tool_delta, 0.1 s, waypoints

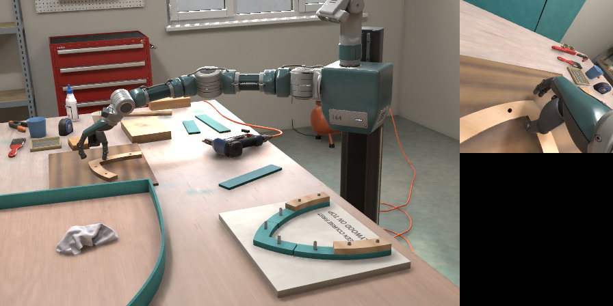R -505 637 1879, -7 99 -13, -97 -4 22, 63, tips 15 7 124, 24 84 125, 7 86 125, -10 41 66, -21 39 60. Base. Camera 684, -1 32 95, 100 4 0

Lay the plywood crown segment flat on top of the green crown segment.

R500500500500500499487t500512500i500495500m500495500r500500498l500500498
